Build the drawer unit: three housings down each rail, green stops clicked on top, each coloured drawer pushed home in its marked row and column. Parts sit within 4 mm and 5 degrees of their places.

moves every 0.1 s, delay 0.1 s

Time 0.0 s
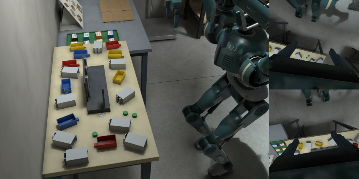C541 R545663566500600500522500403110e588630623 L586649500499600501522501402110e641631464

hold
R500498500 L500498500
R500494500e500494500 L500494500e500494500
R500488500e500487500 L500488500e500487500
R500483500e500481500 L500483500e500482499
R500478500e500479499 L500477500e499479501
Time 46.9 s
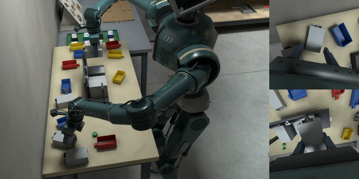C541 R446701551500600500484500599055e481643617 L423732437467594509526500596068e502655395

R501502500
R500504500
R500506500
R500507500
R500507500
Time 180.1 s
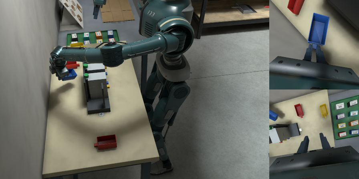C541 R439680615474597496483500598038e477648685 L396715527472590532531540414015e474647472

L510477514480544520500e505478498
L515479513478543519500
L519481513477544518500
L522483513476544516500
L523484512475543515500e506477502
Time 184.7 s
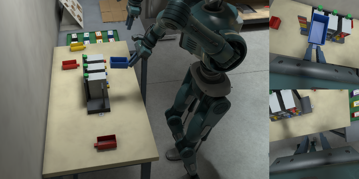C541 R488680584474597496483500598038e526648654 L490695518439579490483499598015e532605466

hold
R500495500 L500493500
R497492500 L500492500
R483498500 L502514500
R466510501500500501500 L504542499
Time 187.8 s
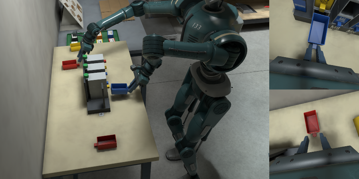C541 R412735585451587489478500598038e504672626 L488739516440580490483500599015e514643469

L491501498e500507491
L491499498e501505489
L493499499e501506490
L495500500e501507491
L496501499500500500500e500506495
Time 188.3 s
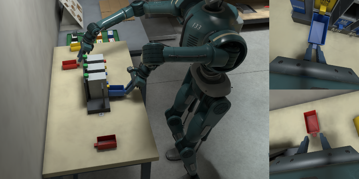C541 R412735585451587489478500597038e504672626 L484739516440580490483500599015e515647464

L498502499500500498500e500504496
L498501500501500497500
L499501500501500496500
L498499500501500497500
L496499499500500497500
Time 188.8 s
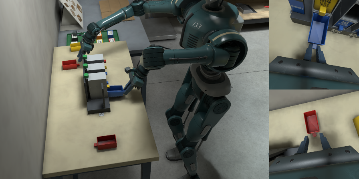C541 R412735585451587489478500598038e504671626 L483739516444582491483499599015e515647462

L494498499500500497500
R500500500
hold
L500500500
hold
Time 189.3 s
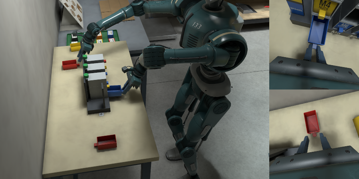C541 R412735585451587489478500598038e504671626 L481739515446584491483500599015e515646462

L500500500500500499500
L496498499500500498500
R500501500 L492497498501500496500
R501505499 L484496497501500495500
R501509499 L477497496501500496500
R501514499 L472498495
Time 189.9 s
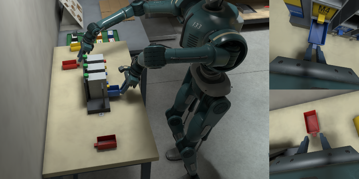C541 R413737585451587489478500598038e504672626 L475737514452587492483500599015e516645460

R500516499 L471499494
R498518499 L475500495
R495516499 L481500497500500500500
R495512499 L488500498
R496508500 L493500499e500505499
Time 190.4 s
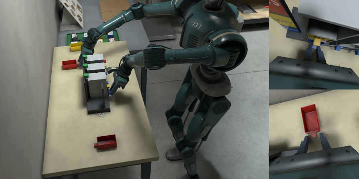C541 R411744585451587489478500597038e503676621 L463737512452588492483500599015e515646461

L497500499e500506498
hold
hold
R500500500500501500469 L498500499500500500516
hold
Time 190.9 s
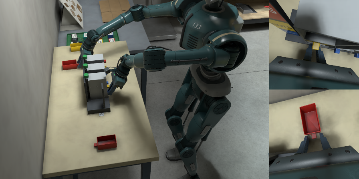C541 R411746585451587489478500598038e503677621 L462737512452588492483499599016e515648460

hold
hold
hold
hold
hold
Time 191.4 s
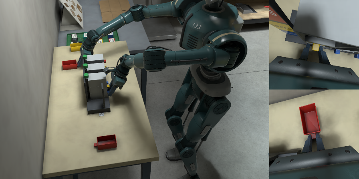C541 R411746585451587489479500598015e503677621 L462737512452588493483499599030e515648460

hold
R500496500 L503500501
R500488500 L506498501
R500472500 L515495503
R501457499 L526490505500500500540
R503445498500500501500 L528475505500496500540
R505442495500500501500 L522461502500491499500
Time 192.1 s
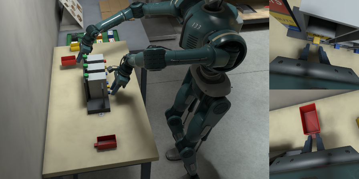C541 R411729584451586489479500598015e503669626 L471732514452587492481499598043e516643458

R510443491500500501500 L513450500501479497500e505470505
R517446486500501502500 L506444497501466496500e505469511
R525450479499501502500 L503441492502457495500e505472512
R531459474 L501445483503453495500e506478506
R537469468500500501500e503484505 L497460468505452496500e506487494
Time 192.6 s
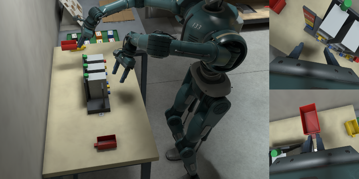C541 R422701575448585489480500598015e505658632 L475703510471591470428500569071e519628461

R542478464500500502500 L493476453505451497500e507496482
R544487462500501502500 L491494445505452498500e505506477
R546494461499501501500 L490507443506452499500e504512475
R546498460499501501500 L490517444506452500500e504516475
R546500461 L489520447505453502500e504518477
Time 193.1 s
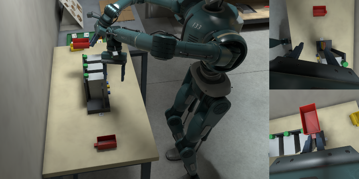C541 R445694555444582489481500598015e504654630 L470700482504595471401500486071e522631449

R547501461500500501500 L489522448505453503500e504520478
R547501461500500502500 L489523449505452504500e505520479
R546501461 L489525449504453504500e505521482
R546502461499501501500 L487526449503453505500e505523484
R546505462499501501500 L487527451502453506500e505521487
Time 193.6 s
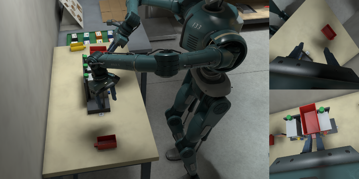C541 R468694537442581490482499598015e497654615 L465712458517598488441500419071e525643439

R546509462500501501500 L487529453501454507500
R544516464500500502500 L488531459500460506500
R539524467500500502500 L490531466500467505500
R524535479 L493528479500479504500
R509542491499501501500 L497523490499490502500
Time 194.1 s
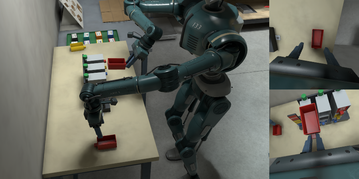C541 R490705517439579490483499599015e493660591 L458729435511599502513500401071e525656437

R498536499 L498514498499497501500
R493524500 L499507501
R493513499
R496505499
hold
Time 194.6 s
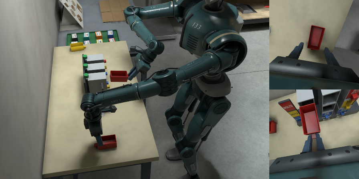C541 R488717516439578490484500599015e494667591 L458733434510599501516500401071e525658438

hold
hold
R497500500501499499500
R494501499
R492501499
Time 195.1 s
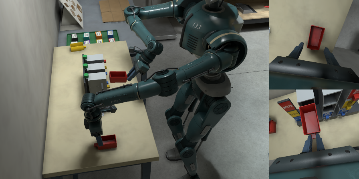C541 R487717516439579490483499599015e494666591 L458733435510599501516500401071e525658438

R492501499
R492500499
R492499498
R494500499
R497501499
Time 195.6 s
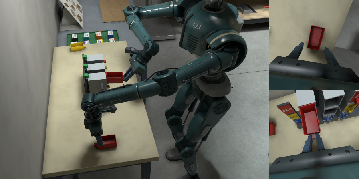C541 R483717516439579490483499599015e494666592 L458733435510599501516500401071e525658438

R498502500500500498500
R499501499500500496500e499495502
R498500500501500496500e499495501
R498499500501500497500
R496498499500500498500
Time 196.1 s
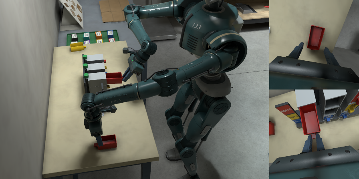C541 R482717515443582491483499599015e494665593 L458733435510599501516500401071e525658438

R494497499500500498500
hold
hold
hold
R496498499501500498500
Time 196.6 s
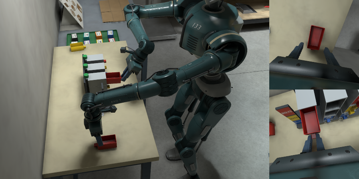C541 R481717515445583491483500599015e494664593 L458733435510599501516500401071e525658438

R491496498501500496500 L499501500
R484495497501500495500 L498504499500499500500
R477496496500500496500 L497509499
R472498495500500498500 L497514499
R471499495 L497516499500499500500
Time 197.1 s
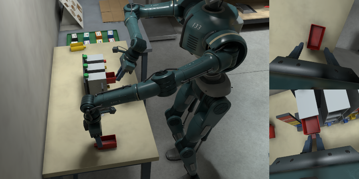C541 R471715514451587492483500599015e494663593 L457737434510599502517500401071e523662440

R476499496 L498517500
R481499496 L499516500
R488500498 L500512500
R492500499 L500508499
hold
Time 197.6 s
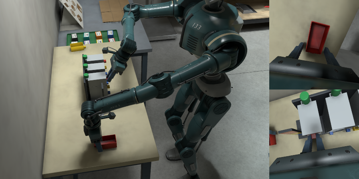C541 R462715512451587492483500599015e494663591 L456744434510599502518500402071e522668445

R497500500
hold
R497500500500500500516 L500501500500500500470
hold
hold
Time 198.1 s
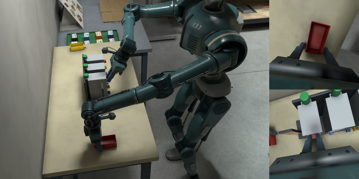C541 R462715512452587492483500599025e494663591 L456744434510599502518500402058e522668445

hold
hold
hold
R499500500500500501500
L500500500500500500490
hold
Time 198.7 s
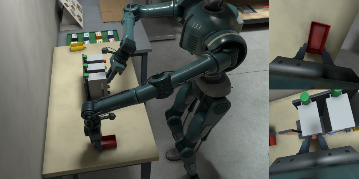C541 R462715512451587492483500599030e494663591 L457744434510599502518500402048e522668444

hold
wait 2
R501500501 L499495500
R504498501 L500489501500501500500
R514495503 L506479506500504499500e506474484
R524493506500500500509 L513471514500508499500e510466475
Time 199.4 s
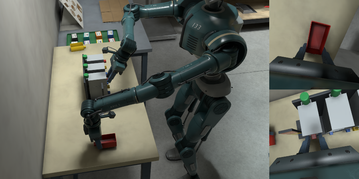C541 R465714513451587492483500599031e494662592 L458738436511599501514499401048e523662441

R528494519e501498505 L523472524501517499500e516465472
R520498534e502497532 L530481533501527498500e516472476
R511503548500499499500 L534488539500537496500e515476483
R505507557 L537490543499544496500e509480490
R502508561500499500500 L538491544499547496500e507483494
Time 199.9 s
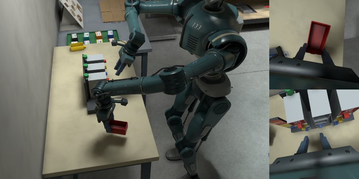C541 R473714535451587491482500598038e496661611 L475729454512599492454499411048e531647430

R500509562500498500500 L538492544498549496500e504483499
R497509562 L537493545498549496500e499485505
R493509562500499500500 L534493547497548497500e494486511
R488508560500498500500 L529493549497548498500e489487518
R483509559 L524492551497548498500
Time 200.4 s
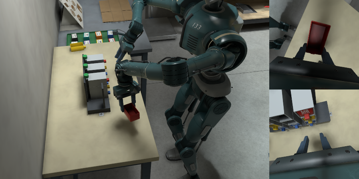C541 R471718564451587489479500598038e513661643 L491725476504598480404498473048e529639433

R478509559501499500500 L519492554497548499500
R473509557500499500500 L511491556497548500500
R469507554500498500500 L501491558497548501500e481492542
R466507551 L491491558497547501500e483493544
R462507550500498501500 L483490558497548502500e486496542
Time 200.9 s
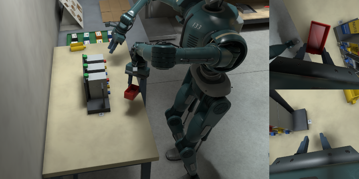C541 R454723597452587488476500597038e530659657 L495720509481596479424499565048e520635453

R459507547 L477490556498548502500e490498536
R457507546500498500500 L474492553498544503500
R456507544 L474493548499537503500
R455507543501498501500 L477495538500526502500
R455508542 L481497525500514501500
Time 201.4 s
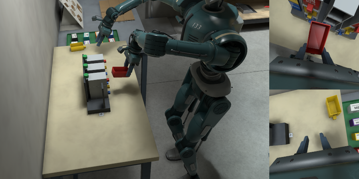C541 R434727619452587486473500596038e527661655 L483716533468594493477500597048e516636469

R457509540e475506480 L487499513500506501500
R462510537500499500500 L493501504
R470510529 L496501500
R482513517501499500500
R490512508
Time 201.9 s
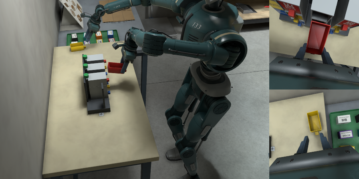C541 R416733637452587485471500596038e515666644 L479716536467594495483499598048e515637472

R496508502
R499504500
hold
hold
L500502498500501501500
L500503497500501502500
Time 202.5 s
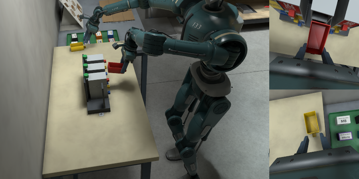C541 R415734637452587486471500596038e514667642 L479716536467594495483499598048e515637471

L497502497
L493500498
L491499498
L492498498
L494499499
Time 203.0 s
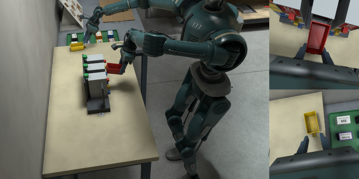C541 R415734637452587486471500596038e514667642 L477717535465594495483499599048e515638471

L495501499
L497502500501500497500
L499501500501500494500
L499499500501500491500
L498496500502500490500
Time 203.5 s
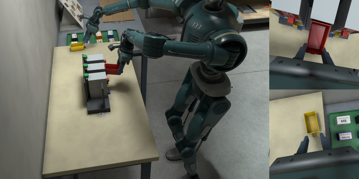C541 R415734637452587486471500596038e514667642 L475717535471596496483499599048e515640470

L496496499502500492500
L495498499
hold
hold
hold
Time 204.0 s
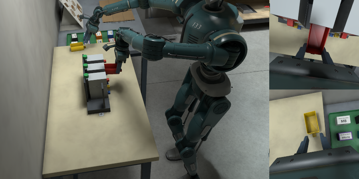C541 R415734637452587486471500596038e514667642 L473715534479598498483498599048e514641470

L500500500500500499500
R500501500 L499500499
R501505499 L496499499500500497500
R502509499500501500500 L492498498500500496500e500501503
R502514499 L485498497500500495500e499503507
R501518499 L479498496500500496500
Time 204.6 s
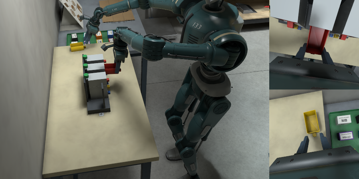C541 R416737636452587486472500596038e514669642 L471715534483599499484499599048e514642471

R498519498 L479499496
R496518498 L482500496500500499500
R496513499 L488501498
R496508499 L494501499
L498501499
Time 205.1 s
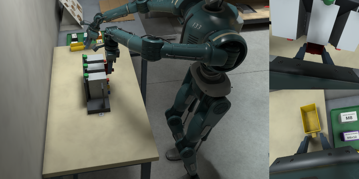C541 R414745636452587486472500596038e511674637 L462714533487599499484499599048e514645474

R499501500
hold
R500500501500501500469 L499501500500499500513
hold
R499500500500500500500
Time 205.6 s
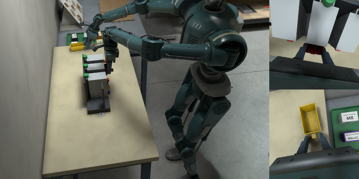C541 R414746636452587487473500596029e511674637 L462714533487599499483498599048e514645474

hold
hold
hold
L500501500
hold
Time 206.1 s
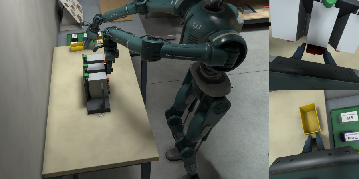C541 R414746636452587486473500596015e511674637 L462714532487599499483499599061e514645474

L501500500
L502500500499500503500
L504500501499500507500
L508501501498500511500
L510501501497500514500e503484495
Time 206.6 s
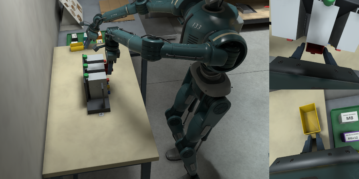C541 R414746636452587486473500596015e511674637 L463714533480598498483499599061e514643472

L511501502497500515500e504482497
L511500503498500514500e503485501
L508500502499500510500e502490502
L505500501499500506500
hold
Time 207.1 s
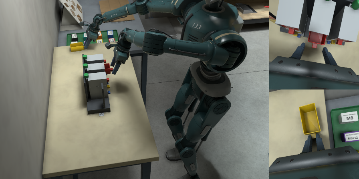C541 R414746636452587486473500596015e511674637 L468715533458590494483499599061e515636472

hold
hold
L500500501500500500461
hold
hold
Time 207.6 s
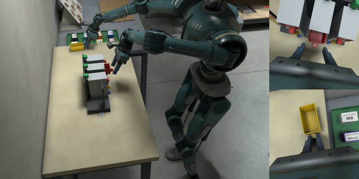C541 R414746636452587486473500596015e511674637 L469715534457590493483499599047e515636472

hold
hold
hold
hold
hold
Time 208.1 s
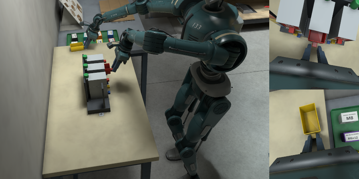C541 R414746636452587486473500596015e511674637 L469715534457590493483499599022e515636472

L498500499
L494500498
L489500498
L485500497
L484501497
L486501497
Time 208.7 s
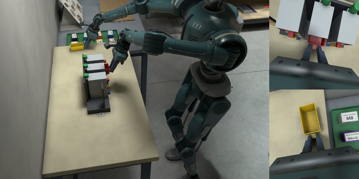C541 R414746636452587486473500596015e511674637 L463715533457590494483499599022e515638472

L489500498
L494499499
L497500500
hold
hold
